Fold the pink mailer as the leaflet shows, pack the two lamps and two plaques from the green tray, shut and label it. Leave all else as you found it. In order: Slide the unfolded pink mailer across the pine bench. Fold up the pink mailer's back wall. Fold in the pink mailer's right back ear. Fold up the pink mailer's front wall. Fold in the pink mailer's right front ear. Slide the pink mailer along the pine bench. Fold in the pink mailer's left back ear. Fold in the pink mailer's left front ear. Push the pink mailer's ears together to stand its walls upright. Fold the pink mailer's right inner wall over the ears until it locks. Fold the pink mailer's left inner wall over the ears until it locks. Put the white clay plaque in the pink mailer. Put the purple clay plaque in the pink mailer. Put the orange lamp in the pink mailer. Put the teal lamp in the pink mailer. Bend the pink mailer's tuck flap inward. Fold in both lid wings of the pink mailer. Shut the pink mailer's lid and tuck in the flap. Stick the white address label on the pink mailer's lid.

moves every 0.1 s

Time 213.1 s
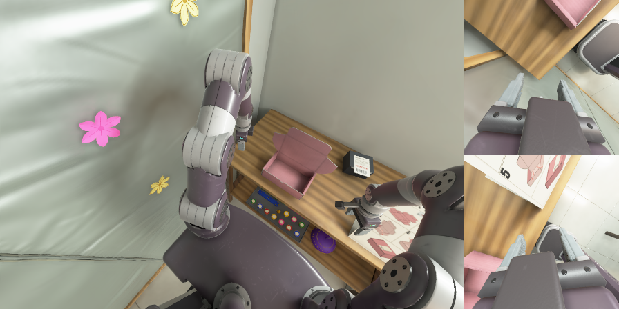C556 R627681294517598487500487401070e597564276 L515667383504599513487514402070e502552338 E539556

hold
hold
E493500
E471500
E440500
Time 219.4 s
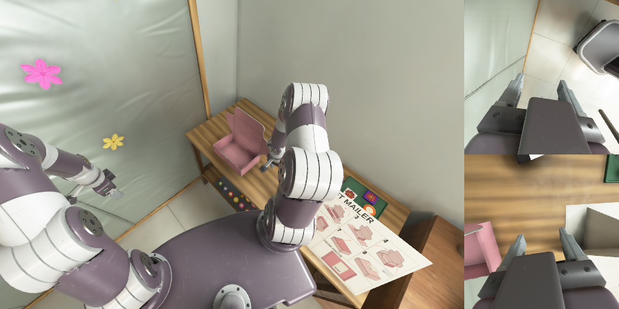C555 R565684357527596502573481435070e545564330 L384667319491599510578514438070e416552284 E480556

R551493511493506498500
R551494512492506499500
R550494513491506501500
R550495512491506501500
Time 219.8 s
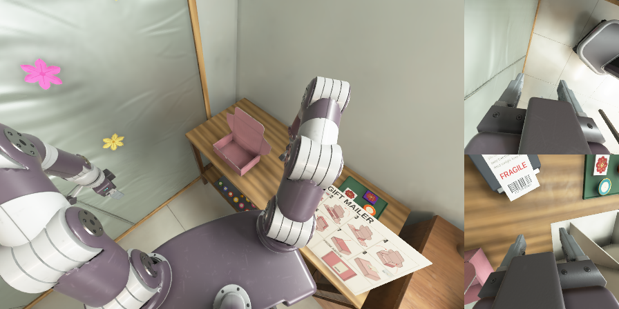C555 R587682362526596488567473431070e559566338 L384667319491599511578514438070e416552284 E480556

R550498508493506501500
R551501503496505501500
R550505496500504501500
R549508490503503500500
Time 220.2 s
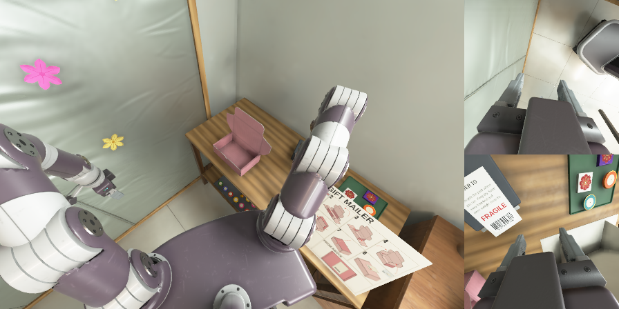C555 R609684363523596482563471428070e572572338 L384667319491599510578514438070e415552284 E480556

R547511486505502500500
R546514482507501500500
R545516479509500499500
R543516477510500499500
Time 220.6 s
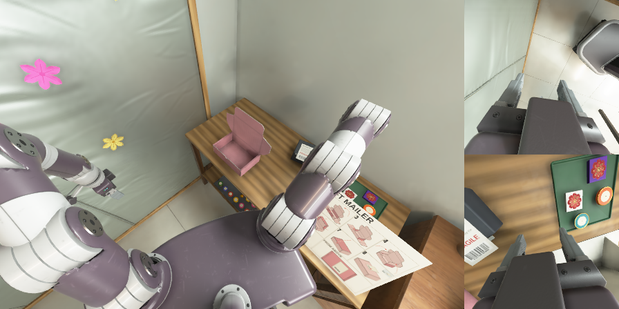C555 R628691355522597492562479424070e586578332 L384667319491599511578514438070e415552284 E480556

R541517476511500500500
R539517476512500499500
R537518475512499499500
R536518474512499499500
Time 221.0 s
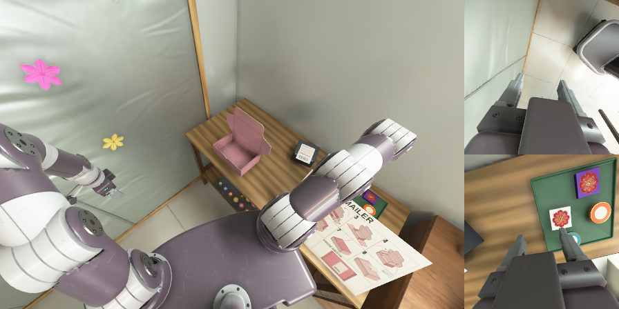C555 R643698347522597506563491423070e600584321 L384667319491599511578514438070e415552284 E480556

R531515477511500499500
R525511482509500499500
R515506489
R505501495502500499500
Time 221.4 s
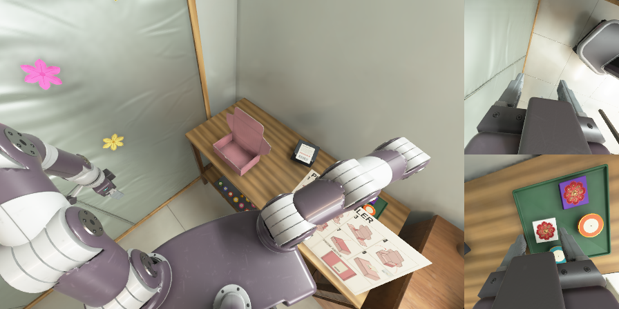C555 R654704339522596518563500422070e607590312 L383667319491599511578514438070e415552285 E480556

R500499499501500499500
R499499500
hold
hold
hold
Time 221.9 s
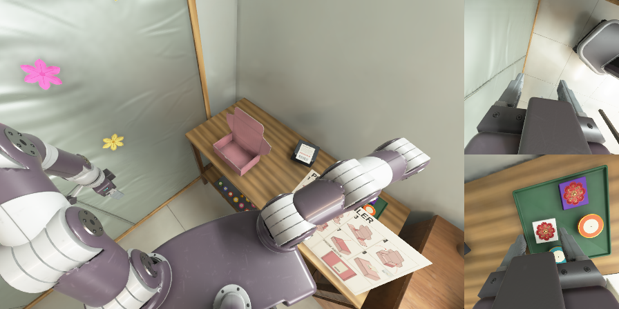C555 R654704339522596518563500422070e607590312 L383667319491599510578514438070e415552285 E480556

R498498499
R497498499
R498498499
hold
hold
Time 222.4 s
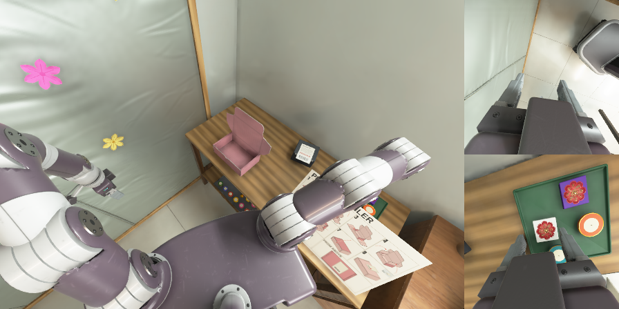C555 R653703339522596518563500422070e607590312 L384667319491599510578514438070e415552285 E480556

R505504498
R510510497
R507515498
R502516499
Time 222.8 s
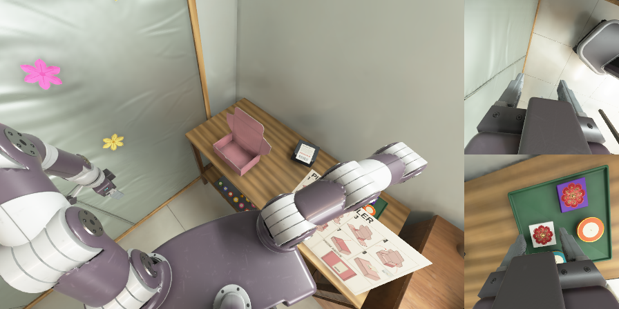C555 R656708338522596518563500422070e609595312 L383667319491599511578514438070e415552285 E480556

R500514500
R499511499
R499506499
R500502499
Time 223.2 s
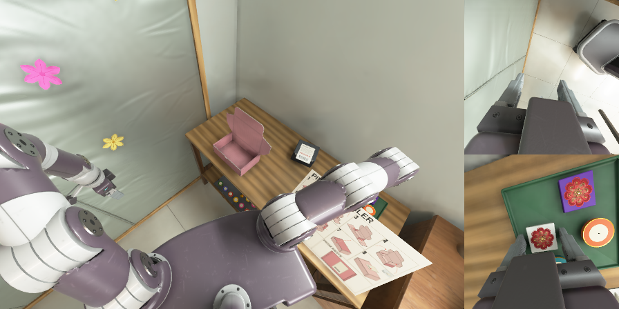C555 R656713338522596518563500422070e609600312 L383667319491599510578514438070e415552285 E480556

hold
hold
R499499500500500500460
R499499500500500500460
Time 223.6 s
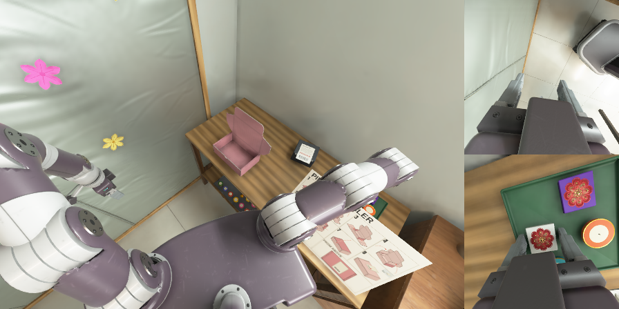C555 R657713339522596518563500422055e609600312 L383667319491599510578514438070e415552285 E480556

R499499499500500500460
R499499499500500500490
R497495500500500500490
R490479504499502501490
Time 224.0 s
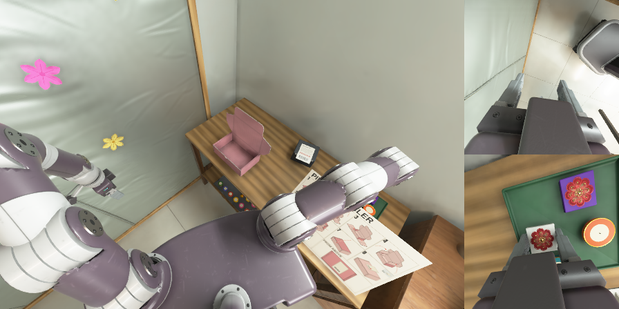C555 R656713339522596518563500422055e609599312 L383667319491599510578514438070e415552285 E480556

R481462510497505502500
R471460516495507503500
R463467520494509504500
R459474523493510504500
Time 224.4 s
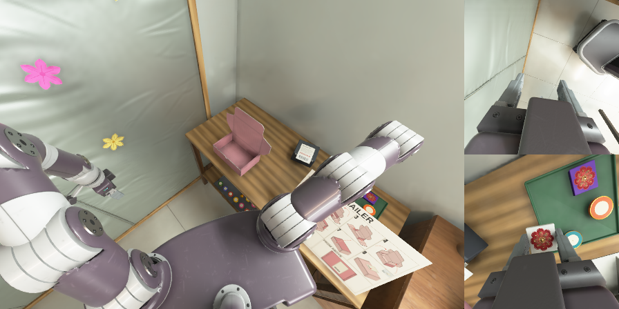C555 R642697346520598509553497415055e602583319 L383667319491599510578514438070e415552285 E480556

R458478525493511504500
R457481525493511504500
R455483523493511503500
R453483521494509502500
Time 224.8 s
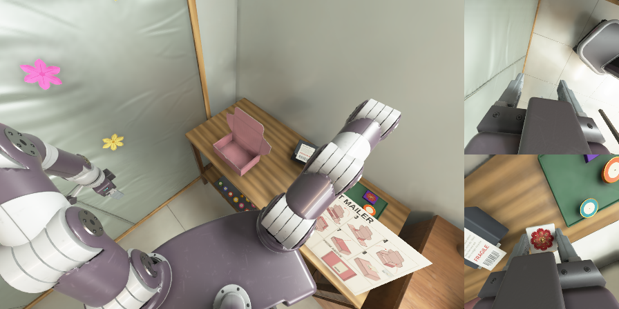C555 R623690357516599495539489409055e589576330 L384667319491599510578514438070e415552284 E480556

R450484519495507502500
R448485515496505501500
R448486511498503500500
R448487504501499499500
